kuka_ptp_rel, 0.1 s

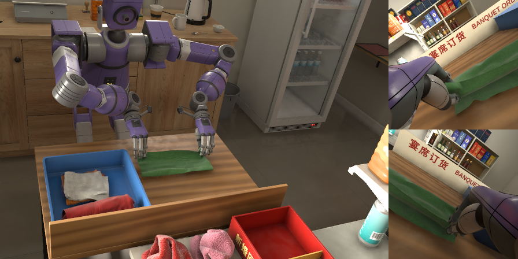R joints 121 10 -120 125 19 -103 129, 464 34 25, 42 3 -90, 90 -6 42, 0, tips 14 40 126, 21 48 125, 4 48 126, -13 47 122. L joints 99 84 -99 132 -7 -42 96, 490 272 24, 42 -8 -90, -90 6 -42, 0, tips 16 -44 123, 21 -56 125, 5 -52 124, -12 -50 122. Torso joints 339. Base. Camera 1634 -404 927, -75 41 -52, 39 91 16

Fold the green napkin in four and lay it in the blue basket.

R: SET_thumb({thumb_x -1.0, thumb_y -15.1, thumb_z 3.0})
R: SET_index({index_x 1.0, index_y 15.0, index_z 4.0})
R: SET_middle({middle_x -1.0, middle_y 11.9, middle_z 2.0})
R: SET_ring({ring_x 0.0, ring_y 8.2, ring_z 0.0})
L: GRIP(4.5)
L: SET_thumb({thumb_x -1.0, thumb_y 13.0, thumb_z 3.0})
L: SET_index({index_x 0.0, index_y -9.1, index_z 2.1})
L: SET_middle({middle_x -1.0, middle_y -8.0, middle_z 1.0})
L: SET_ring({ring_x 0.0, ring_y -7.0, ring_z 0.0})
